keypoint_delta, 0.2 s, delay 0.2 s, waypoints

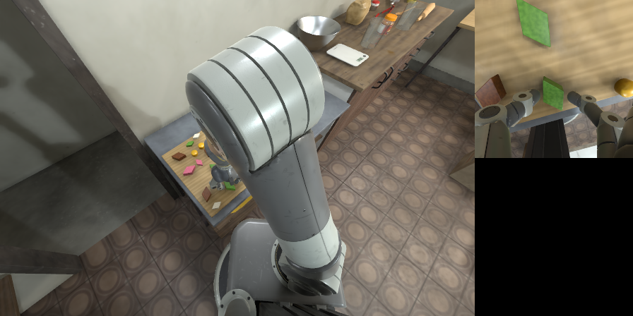R -35 740 340, 5 100 2, 93 -5 38, 44, tips 0 -35 176, 30 125 157, 0 33 179, -30 124 157. Camera 783, 0 84 54, 100 0 0

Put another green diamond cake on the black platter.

R500501499503499502495500499t500502500i500501500m500497500
